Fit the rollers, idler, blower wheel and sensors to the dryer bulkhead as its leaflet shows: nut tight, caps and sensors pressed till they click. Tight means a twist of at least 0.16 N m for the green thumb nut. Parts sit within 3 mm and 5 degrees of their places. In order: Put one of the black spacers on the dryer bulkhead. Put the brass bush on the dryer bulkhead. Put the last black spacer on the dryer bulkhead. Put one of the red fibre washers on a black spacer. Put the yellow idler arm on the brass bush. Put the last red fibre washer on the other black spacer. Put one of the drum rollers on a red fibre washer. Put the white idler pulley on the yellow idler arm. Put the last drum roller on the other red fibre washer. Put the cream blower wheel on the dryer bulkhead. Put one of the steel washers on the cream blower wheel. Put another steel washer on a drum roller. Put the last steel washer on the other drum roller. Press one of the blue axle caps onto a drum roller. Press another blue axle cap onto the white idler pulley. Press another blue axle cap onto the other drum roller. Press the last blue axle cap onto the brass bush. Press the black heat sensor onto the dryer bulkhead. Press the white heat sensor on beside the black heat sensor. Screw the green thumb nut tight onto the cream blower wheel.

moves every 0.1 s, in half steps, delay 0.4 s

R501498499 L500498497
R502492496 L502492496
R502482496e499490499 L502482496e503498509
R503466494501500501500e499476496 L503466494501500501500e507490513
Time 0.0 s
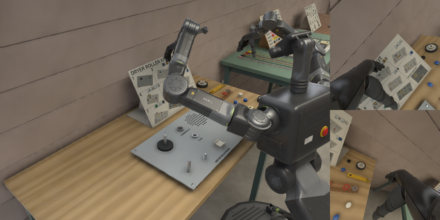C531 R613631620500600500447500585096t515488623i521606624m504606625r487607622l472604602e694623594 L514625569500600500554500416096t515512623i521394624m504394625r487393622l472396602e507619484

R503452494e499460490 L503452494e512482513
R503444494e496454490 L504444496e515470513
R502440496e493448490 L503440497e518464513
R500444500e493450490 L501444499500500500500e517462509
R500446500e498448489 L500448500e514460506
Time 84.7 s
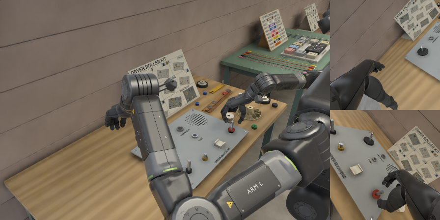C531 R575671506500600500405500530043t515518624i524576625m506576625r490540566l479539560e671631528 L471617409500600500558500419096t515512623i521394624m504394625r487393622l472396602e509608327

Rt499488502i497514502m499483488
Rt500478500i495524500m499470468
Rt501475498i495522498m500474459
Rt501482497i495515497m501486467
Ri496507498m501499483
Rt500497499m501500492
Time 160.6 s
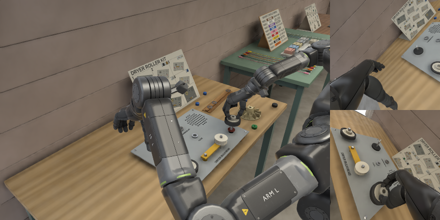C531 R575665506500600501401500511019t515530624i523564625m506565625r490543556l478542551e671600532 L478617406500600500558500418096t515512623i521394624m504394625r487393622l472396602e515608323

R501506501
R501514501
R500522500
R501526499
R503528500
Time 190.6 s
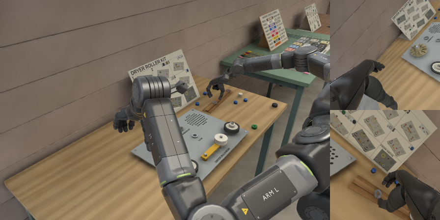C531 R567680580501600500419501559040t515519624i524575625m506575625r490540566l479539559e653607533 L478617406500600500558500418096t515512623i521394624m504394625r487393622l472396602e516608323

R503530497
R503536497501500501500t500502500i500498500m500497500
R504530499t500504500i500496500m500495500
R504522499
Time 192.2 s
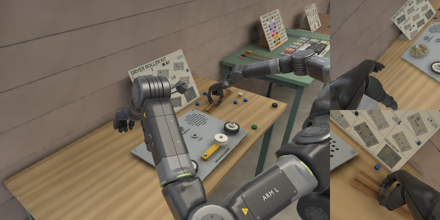C531 R567688579500600500419500559025t515524624i524564625m507564625r490540566l479539559e652611532 L478617406500600500558500418096t515512623i521394624m504394625r487393622l472396602e516608323

R504466472i499494499r500500497l501501498e521474505
R507464446500496500500t500511497m499493497r500500497l500500498e537470504
R512462417500488500500t500512497i499494498r500500497l500500498e545470504
R513464394500480500500t500514496i499493498m500493497l500500498
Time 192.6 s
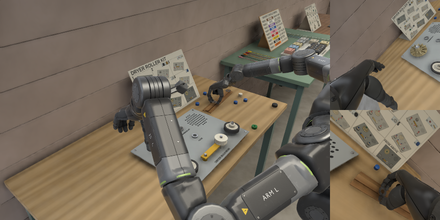C531 R567687579500600500419500559021t515527624i524565625m507563625r490540563l479539556e652611532 L478617406500600500558500418096t515512623i521394624m504394625r487393622l472396602e516608323

R515464384499478501500t501515496i499492498m500492497r500501497l500501498
R513468380497476500500t501517496l500501498
R513470380499476499500r500501498
R512472379499476499500m500492497r500501498l500501499
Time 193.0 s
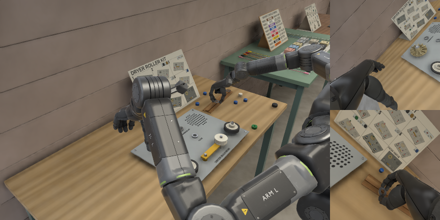C531 R568681570500600501417499556021t515527624i523565625m506562625r490540560l479540554e658606533 L478617406500600500558500418096t515512623i521394624m504394625r487393622l472396602e516608323

R514472377499476499500
R513474380497476500500e517490498
R513474380497476500500e510490499
R513480386500480500500e503494500
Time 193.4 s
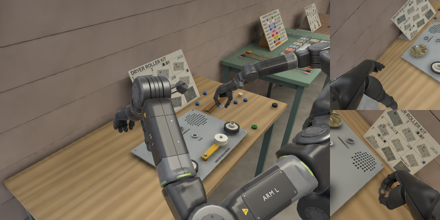C531 R571674545500600501409499541020t515528624i523565625m506562625r490541557l478541551e668603532 L478617406500600500558500418096t515512623i521394624m504394625r487393622l472396602e515608323

R511486398500484500500
R509494422499490499500
R506504445
R505508468
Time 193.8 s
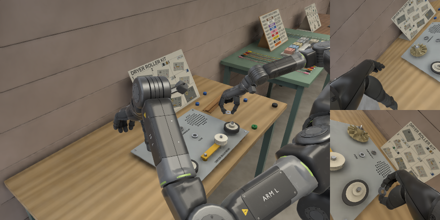C531 R573669522500600500404500526020t515528624i524565625m506562625r490542556l478542551e672602532 L478617406500600500558500418096t515512623i521394624m504394625r487393622l472396602e515608323

hold
hold
hold
hold
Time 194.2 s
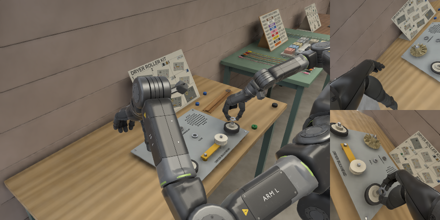C531 R575669507500600500402500521020t515528624i524565625m506562625r490542556l478542551e670602532 L478617406500600500558500418096t515512623i521394624m504394625r487393622l472396602e516608323

hold
R501500501
hold
R501500501
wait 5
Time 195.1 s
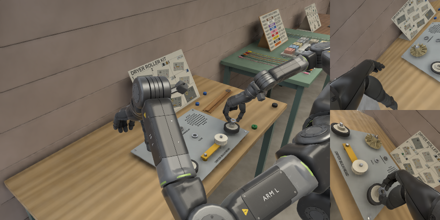C531 R575669507500600500402500521020t515528624i524565625m506562625r490542556l478542551e670603532 L478617406500600500558500418096t515512623i521394624m504394625r487393622l472396602e516608323

R501498501500498503500
R500500503500498506500
R500502503501500507500
R500506500
R500508500t500516495i499491497m500491496r500501500
R500508500
R501510501
R503510500
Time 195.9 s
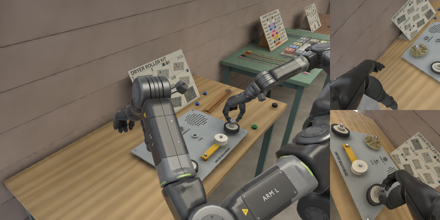C531 R575670507498600500402498520020t515528624i524565625m506562625r490542556l478542551e671603532 L478617406500600500558500418096t515512623i521394624m504394625r487393622l472396602e516608323

R503508500
hold
hold
hold
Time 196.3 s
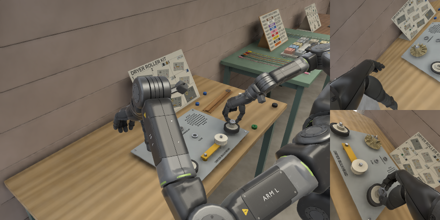C531 R574671507497600500402497520020t514527624i524564625m506561625r490543556l478542551e671604532 L478617406500600500558500418096t515512623i521394624m504394625r487393622l472396602e516608323

R500502500
R500506500t502513497i499495499m499493498
Rt501504499i500498499m500498499
R503504500t500499500i500501500m500501500
Rt499499500i500501500
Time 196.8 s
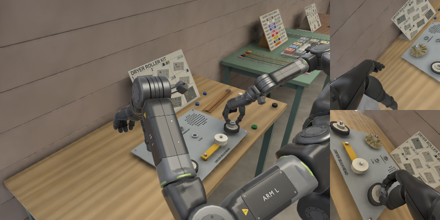C531 R574673507497600500402497520020t514527624i524564625m507561625r490543556l478542551e671605532 L478617406500600500558500418096t515512623i521394624m504394625r487393622l472396602e516608323

Rt500499500i500502500m500502500
Rt500498500i500502500m500502500
Rt500495500i500505500m500508500r500499501l500499501
Rt501494500i500507500m500510500r500498504l500500503
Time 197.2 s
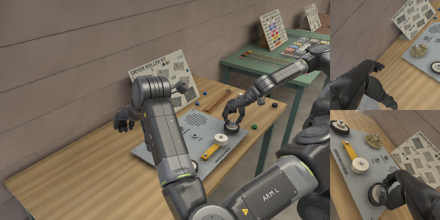C531 R574674507497600500402497520023t514526624i524565625m506563625r490543556l478542551e670606532 L478617406500600500558500418096t515512623i521394624m504394625r487393622l472396602e516608323

Rt501496500m500508500l500499504
Rr500499507l501497504
R501494501t500499500i500502500m500502500l501498504
R506482503r500500504l500500503
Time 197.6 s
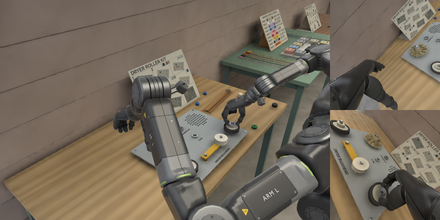C531 R574674507497600500402497520028t514523624i524568625m506566625r490543556l478542551e671606532 L478617406500600500558500418096t515512623i521394624m504394625r487393622l472396602e516608323

R515466510500502500500r500500502l500501503
R537456528500506500500l500500502
R561456544500512500500r500500501
R583468559499516499500
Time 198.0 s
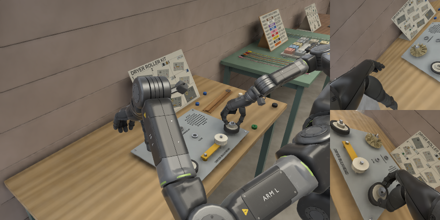C531 R575674507497600500402497520039t515519624i524574625m506574625r490540564l479539557e671606532 L478617406500600500558500418096t515512623i521394624m504394625r487393622l472396602e516608323

R591482565499518499500
R596494569499520499500
R597502571501520499500
R597506571501520499500
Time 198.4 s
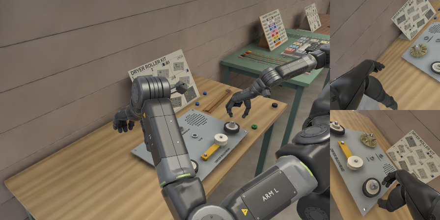C531 R582666513497600501403497526040t515519624i524574625m506575625r490540566l478539559e680602530 L478617406500600500558500418096t515512623i521394624m504394625r487393622l472396602e516608323

R596508569499522499500
R596508569499522499500
R593508569499520499500e560496447
R594508571501520499500e554502446 Le498506504
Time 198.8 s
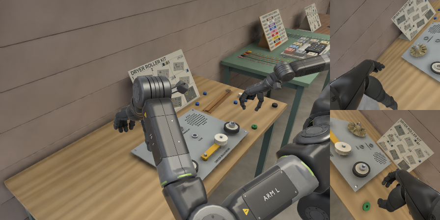C531 R601665527498600501407497538040t515519624i524574625m506575625r490540566l478539559e699600521 L478617406500600500558500418096t515512623i521394624m504394625r487393622l472396602e516608323

R594508571501520499500
R593506569500520500500
R596508569499520499500
R594508571499522499500
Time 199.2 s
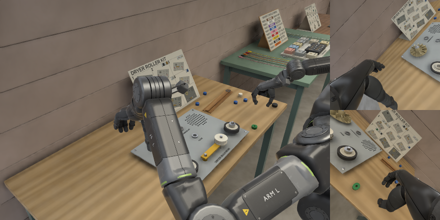C531 R619667540498600500414498550040t515519624i524574625m506575625r490540566l478539559e713598511 L478617406500600500558500418096t515512623i521394624m504394625r487393622l472396602e515608323

R594506571500522497500e521498472
R594508571501522499500e516504476 Le502494496
R594508571501520499500e512506483
R593506569500520500500e506504492
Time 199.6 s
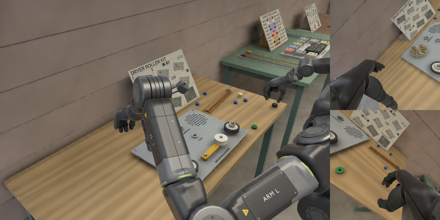C531 R638669554499600500421499562040t515519624i524574625m506575625r490540566l478539559e721598502 L478617406500600500558500418096t515512623i521394624m504394625r487393622l472396602e515609324

R594508571499520499500e502502496
R594508571499522499500e500502500
R590508566500520497500e497506506
R580504559501516499500
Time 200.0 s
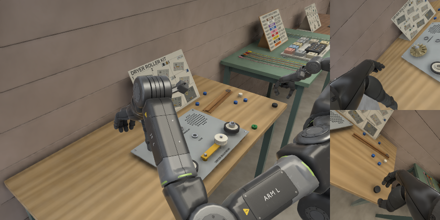C531 R656670567499600501431499572040t515519624i524574625m506575625r490540566l478539559e725598497 L478617406500600500558500418096t515512623i521394624m504394625r487393622l472396602e515608323

R565504549501510499500
R544502535
R529502522
R512500510
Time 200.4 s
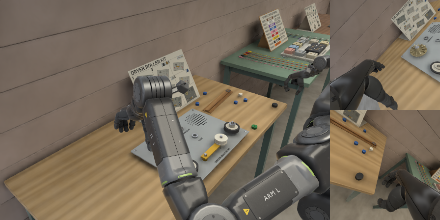C531 R674672581500600500441500581040t515519624i524574625m506575625r490540566l478539559e725599497 L479617406500600500558500418096t515512623i521394624m504394625r487393622l472396602e515608323

R504498504
hold
hold
hold
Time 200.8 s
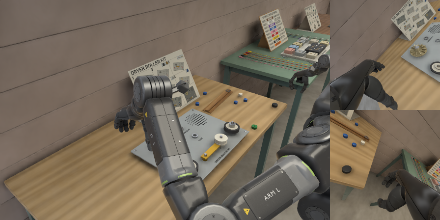C531 R683673587500600500444500583040t515519624i524574625m506575625r490540566l478539559e723600499 L479617406500600500558500418096t515512623i521394624m504394625r487393622l472396602e516608323

hold
R497498500
R496498498
hold
R496498498
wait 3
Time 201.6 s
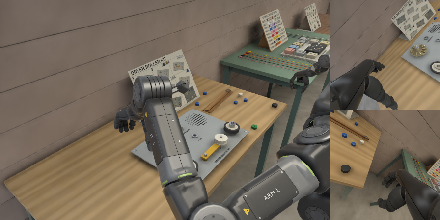C531 R683673587500600500444500583040t515519624i524574625m506575625r490540566l478539559e723600499 L479617406500600500558500418096t515512623i521394624m504394625r487393622l472396602e515608323

B504500506
B512498520
B523497537
B533497552
B539497562
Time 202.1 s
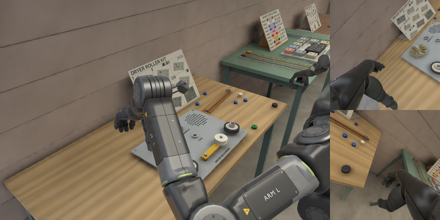C531 R683673587500600500444500583040t515519624i524574625m506575625r490540566l478539559e723600499 L479617406500600500558500418096t515512623i521394624m504394625r487393622l472396602e515608323

B542496567
B542496567
B537497559
B529497548
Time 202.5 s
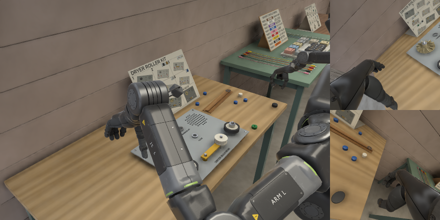C531 R653673601500600500434499575040t515519624i524574625m506575625r490540566l478539559e707600516 L472617396500600500567500426096t515512623i521394624m504394625r487393622l472396602e518609320

B519498532
B509499515
hold
hold
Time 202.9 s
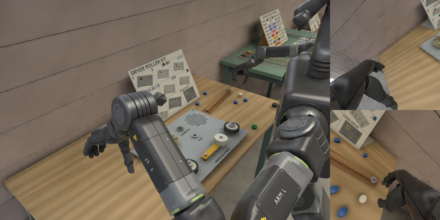C531 R603673615500600500421500562040t515519624i524574625m506575625r490540566l478539559e673600541 L464617380500600500580500440096t515512623i521394624m504394625r487393622l472396602e524608313

hold
hold
hold
hold
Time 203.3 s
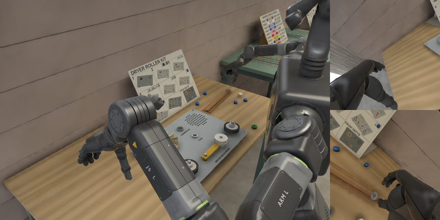C531 R593673616500600500419500559040t515519624i524574625m506575625r490540566l478539559e661600548 L463617376500600500582500443096t515512623i521394624m504394625r487393622l472396602e527608311

hold
hold
R500508497
R500520497
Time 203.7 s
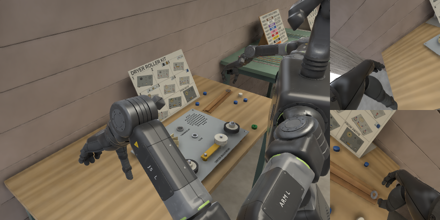C531 R593673616500600500419500559040t515519624i524574625m506575625r490540566l478539559e661600548 L463617376500600500582500443096t515512623i521394624m504394625r487393622l472396602e526608311

R499538496
R497550497
R497554497
R499550499t500503500i500498500m500497500
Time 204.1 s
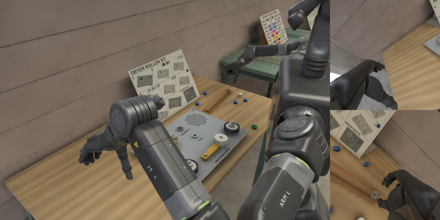C531 R593674616500600500419500559040t515519624i524574625m506575625r490540566l478539559e661600548 L463617376500600500582500443096t515512623i521394624m504394625r487393622l472396602e526608311

R499538499t500505500i500496500m500495500
R499528499i500496500m500495500
Rt500505500i500496500m500495500
Rt500504500i500496500m500495500
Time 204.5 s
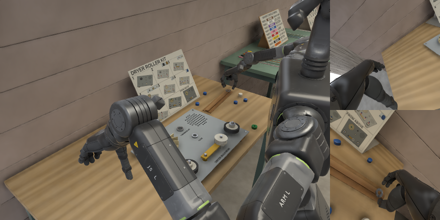C531 R593683616500600500419500559040t515519624i524574625m506575625r490540566l478539559e659601549 L463617376500600500582500443096t515512623i521394624m504394625r487393622l472396602e526608311

R499498499t500504500i500496500m500495500
Rt500504500i500496500m500495500
Rt500499500i500496500m500499500
Rt500502499i499500500m500499499
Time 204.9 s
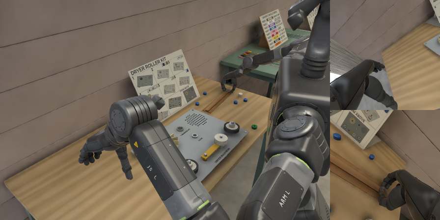C531 R593688616500600500419500559029t515525624i524569625m506569625r490540566l478539559e656602551 L463617376500600500582500443096t515512623i521394624m504394625r487393622l472396602e526608311

Rt501509498i499498499m500496498r500500499l501500499
Rt502516496i499496499m500494498r500500497l501500497
Rt501513497
R499492499i499495499r500500497
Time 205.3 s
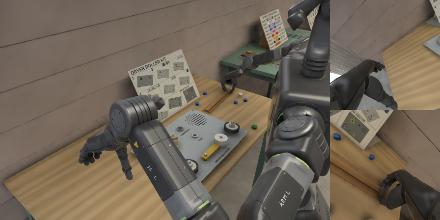C531 R593688616500600500419500559025t515525625i524565625m506565626r490540566l478539559e656602551 L463617376500600500582500443096t515512623i521394624m504394625r487393622l472396602e526608311

R499482499m499493497r500500497l501500498
R493474490l501501498
R484472474r500500497l500501498
R470472451500498500500m500494498r500500497l500500498
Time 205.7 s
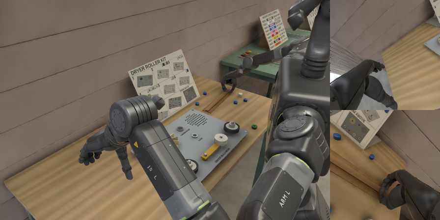C531 R593688616500600500419500559022t515528624i524566625m507566625r490540563l479539557e656602551 L463617376500600500582500443096t515512623i521394624m504394625r487393622l472396602e526608311

R455474427500494500500
R445478406500490500500t500511497i499494498r500501497l500501498e519486488
R438482396499488499500t500513497m500493498l500501498e517492489
R437484395497488500500t500515496i499493498m500492497
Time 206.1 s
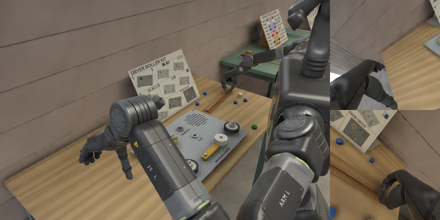C531 R592684614500600500419500559022t515528624i523566625m506565625r490540560l479540555e658600550 L463617376500600500582500443096t515512623i521394624m504394625r487393622l472396602e526608311

R437486395499488501500t500516495r499501499l500501499
R439488395500488500500
R438488393500488500500m500491497r499502499
R435488393500488500500i499493498e484512512
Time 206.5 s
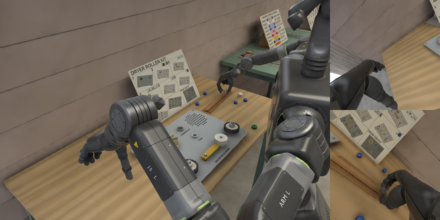C531 R582680595500600500415500553022t515528624i523565625m506565625r491541557l479541552e662598547 L463617376500600500582500443096t515512623i521394624m504394625r487393622l472396602e526608311

R435488393499488501500
R435488393497488500500
R438488396499488499500
R438488396500488500500
